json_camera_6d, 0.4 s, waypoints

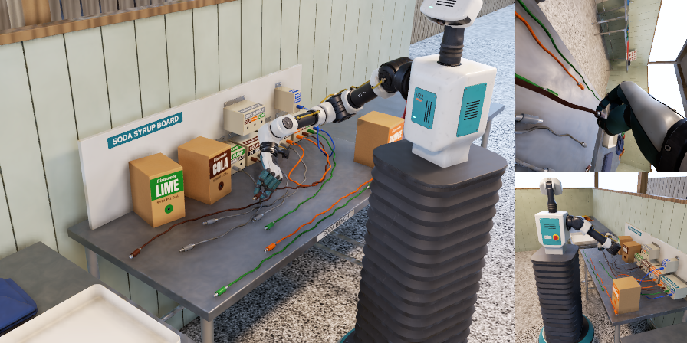R 10 76 1917, -54 84 -3, 59 36 -72, 0, tips 6 36 123, 17 57 125, 7 45 63, -10 43 56, -22 41 51. Base. Camera 1053, 1 -90 -44
{"arm": {"position": [0.010, 0.076, 1.917], "rotation": [0.599, 0.406, 0.690, 0.592, 0.355, -0.723], "gripper": 0.000, "thumb": [0.006, 0.036, 0.123], "index": [0.017, 0.057, 0.125], "middle": [0.007, 0.045, 0.063], "ring": [-0.010, 0.043, 0.056], "little": [-0.022, 0.041, 0.051]}, "base": [0.000, 0.000, 0.000]}

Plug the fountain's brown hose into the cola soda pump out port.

{"arm": {"position": [0.009, 0.077, 1.917], "rotation": [0.599, 0.406, 0.691, 0.592, 0.356, -0.723], "gripper": 0.000, "thumb": [0.017, 0.064, 0.112], "index": [0.021, 0.030, 0.112], "middle": [0.007, 0.045, 0.063], "ring": [-0.010, 0.042, 0.056], "little": [-0.021, 0.041, 0.051]}, "base": [-0.002, -0.001, -0.053]}
